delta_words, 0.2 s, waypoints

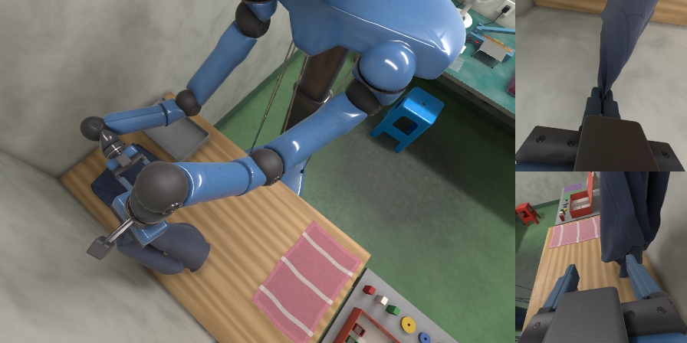R -297 790 253, 64 42 -64, -71 0 -71, 76. L -228 549 66, -52 83 -21, 63 20 -75, 7. Base. Camera 1178, 7 93 36, 100 -8 0

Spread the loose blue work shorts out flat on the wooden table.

R right 0 L right 1 up 1 away 1 ccw 1 close 1 B500500500
